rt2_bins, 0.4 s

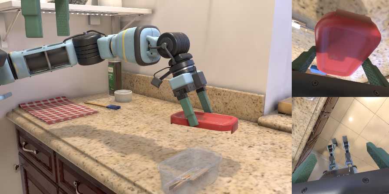R 425 -106 349, 0 0 -100, 0 -100 0, 110. L 711 168 121, 36 -26 -90, 51 86 -4, 97. Camera 591 -547 347, -4 97 -23, 100 4 0

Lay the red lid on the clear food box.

0 128 128 128 128 128 128 0 115 90 130 124 143 232 37
